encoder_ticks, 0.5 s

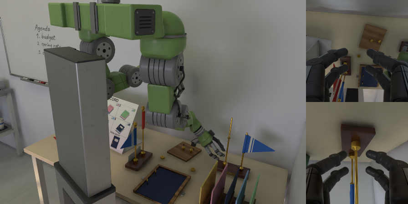R joints -28 11 41 18 -23 -87 37, 588 -128 89, 39 -60 -69, 84 54 0, 35, tips 18 -26 146, 18 25 146, -18 25 146, -18 -25 146. L joints 0 0 87 27 119 149 -130, 548 196 333, 0 0 -100, 35 -94 0, 34, tips 18 25 147, 18 -25 146, -18 -25 146, -18 25 146. Torso joints 835. Base. Camera -428 -737 815, 62 70 -36, 75 -66 2
1725,2175,2519,2248,1782,1060,2474,35,18,-26,146,18,25,146,-18,25,146,-18,-25,146,2045,2047,3033,2354,3399,3748,566,34,18,25,147,18,-25,146,-18,-25,146,-18,25,146,835,0,0,2048

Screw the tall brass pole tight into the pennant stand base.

1785,1952,2635,2373,1687,1317,2157,35,18,-25,147,18,25,147,-18,26,147,-18,-25,147,2045,2049,3031,2354,3400,3747,566,35,18,25,147,18,-25,147,-18,-25,147,-18,25,147,835,0,0,2048
